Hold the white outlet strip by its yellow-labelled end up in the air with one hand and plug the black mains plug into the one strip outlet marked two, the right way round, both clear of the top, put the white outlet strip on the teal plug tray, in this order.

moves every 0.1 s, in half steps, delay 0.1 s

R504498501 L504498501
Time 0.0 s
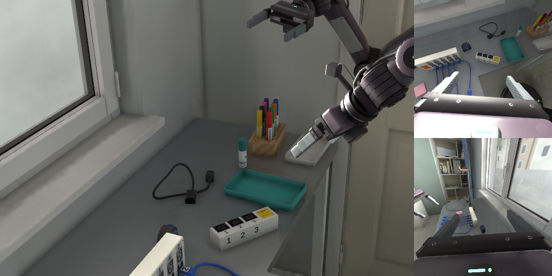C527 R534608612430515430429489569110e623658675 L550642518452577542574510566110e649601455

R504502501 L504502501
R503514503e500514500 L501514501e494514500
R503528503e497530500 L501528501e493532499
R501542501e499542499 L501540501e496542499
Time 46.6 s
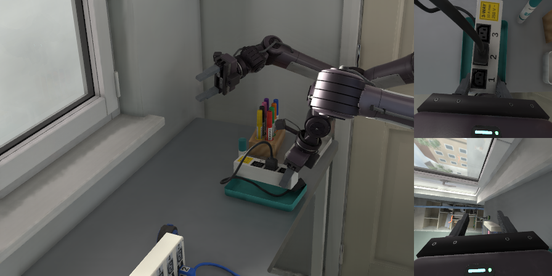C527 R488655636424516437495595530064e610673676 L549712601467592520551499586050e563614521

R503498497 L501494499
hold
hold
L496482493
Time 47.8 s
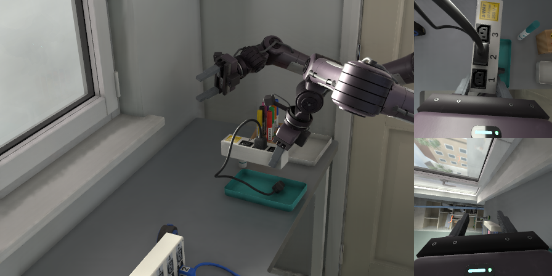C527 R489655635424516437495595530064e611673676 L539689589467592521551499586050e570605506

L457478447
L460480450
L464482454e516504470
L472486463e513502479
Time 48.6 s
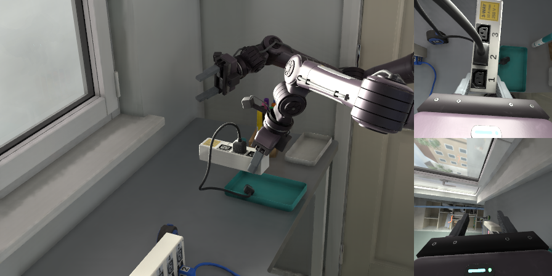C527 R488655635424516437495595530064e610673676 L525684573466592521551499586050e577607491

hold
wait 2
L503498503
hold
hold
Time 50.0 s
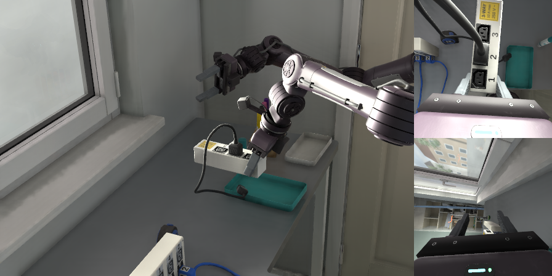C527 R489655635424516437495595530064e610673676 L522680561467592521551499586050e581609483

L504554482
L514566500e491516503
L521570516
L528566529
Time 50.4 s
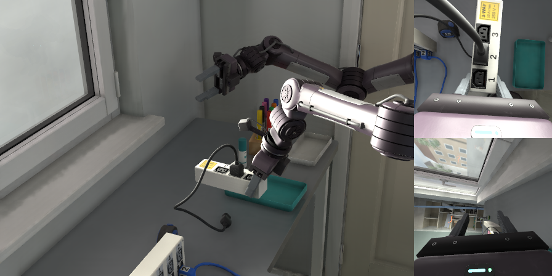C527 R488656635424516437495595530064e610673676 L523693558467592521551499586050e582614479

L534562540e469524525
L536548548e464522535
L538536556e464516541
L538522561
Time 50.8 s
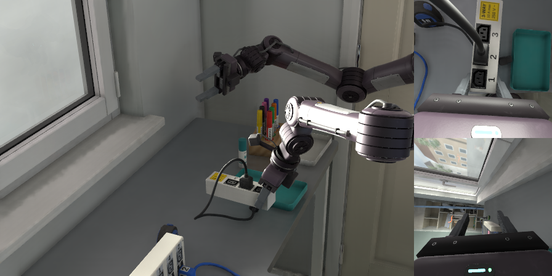C527 R488655635424516437495595530064e610673676 L529706567467592521551499586050e576618484

L540514564
L540510567
L540508567
L539508565e472494572
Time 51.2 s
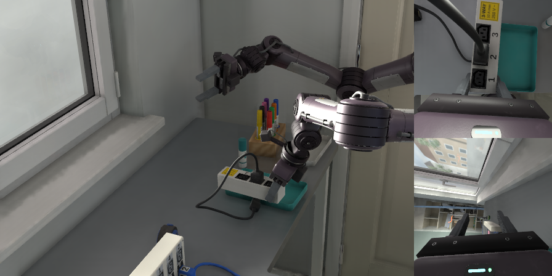C527 R488655635424516437495595530064e610673676 L538710581467592521551499586050e569619496

L539506565
L538506561
L533506554
L525504543
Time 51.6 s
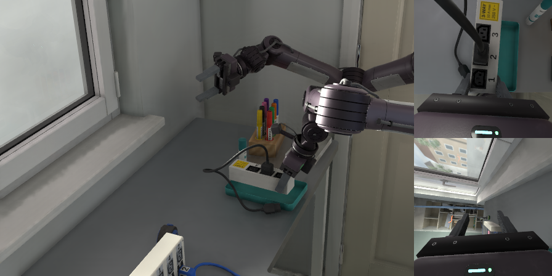C527 R488655635424516437495595530064e610673676 L546712595467592521551499586050e564618511

L518502530
L510498516
hold
hold
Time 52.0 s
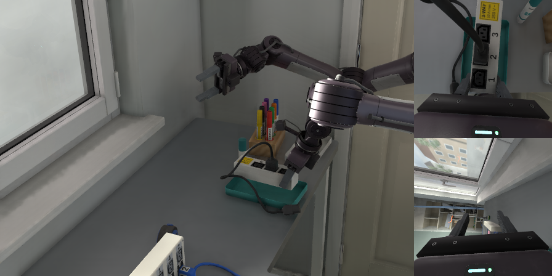C527 R488655636424516437495595530064e610673676 L549713601467592521551499586050e562618519

hold
hold
L501502499
L503508500
L504516501
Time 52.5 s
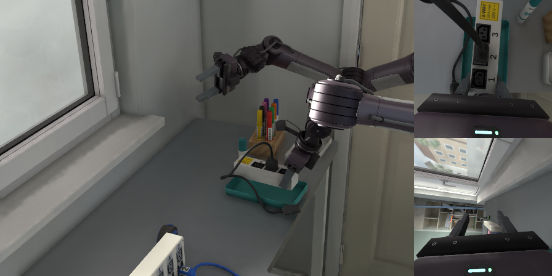C527 R488655635424516437495595530064e610673676 L549713601467592521551499586050e562619519

L506522503
L504524504
L504526501
L503522500e497510514
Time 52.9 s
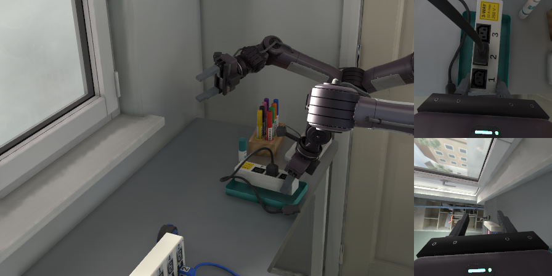C527 R488655635424516437495595530064e610673676 L549718602467592521551499586050e561622521

L503518500500500500500
L503512500
L503508500
L503502500
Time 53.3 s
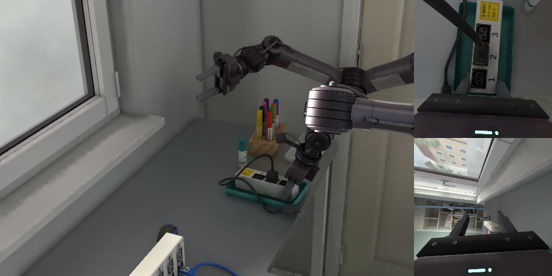C527 R488655635424516437495595530064e610673676 L549723602468592520551499586050e560624523

hold
hold
L501498499
L501500499500500500518
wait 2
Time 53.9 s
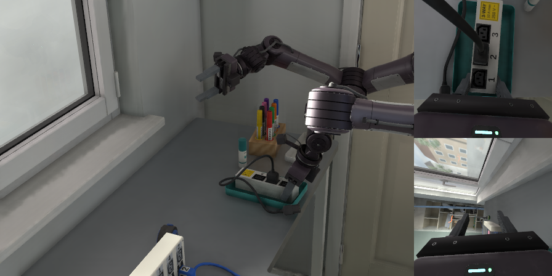C527 R489655635424516437495595530064e610673676 L550724602467592521551499586050e560624524

hold
hold
hold
hold
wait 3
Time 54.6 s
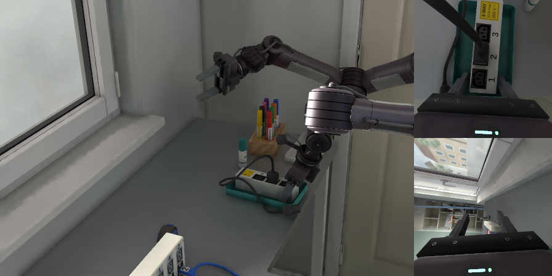C527 R489655635424516437495595530064e610673676 L550724602467592521551499586068e560624523

L501496499
L504486499
L506474497
L510458493
L513442490
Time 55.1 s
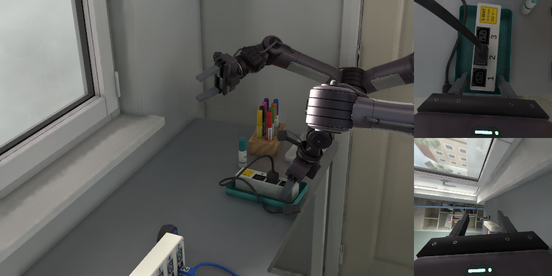C527 R488655635424516437495595530064e610673676 L550720602467592521551499586068e561623523

L516424490
L518416490
L518412490e520452480
L517416489e521454482
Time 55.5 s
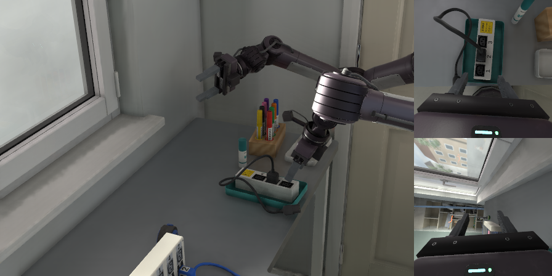C527 R489655635424516437495595530064e610673676 L553703600467592521551499586068e563615518

L514432492
L510450493
L506474494
L504492499
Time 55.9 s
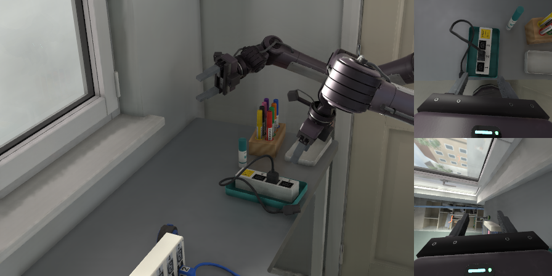C527 R489655635424516437495595530064e610673676 L556690598467592521551499586068e567607514

hold
hold
hold
hold
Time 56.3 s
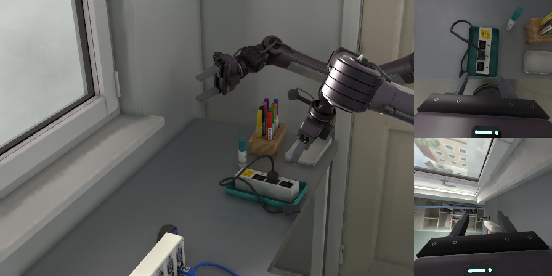C527 R488655635424516437495595530064e610673676 L556690598467592521551499586068e568606514

hold
hold
hold
hold
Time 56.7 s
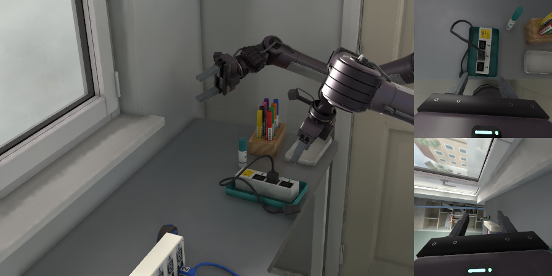C527 R489655635424516437495595530064e610673676 L556690598467592521551499586068e568606514

hold
hold
hold
hold
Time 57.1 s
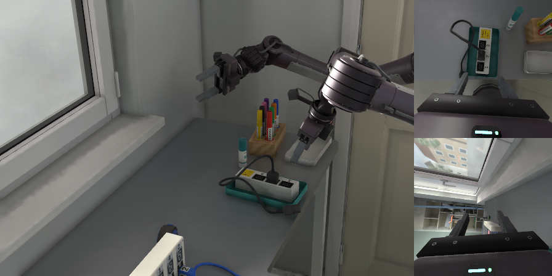C527 R489655635424516437495595530064e610673676 L556690598467592521551499586068e568606514

done
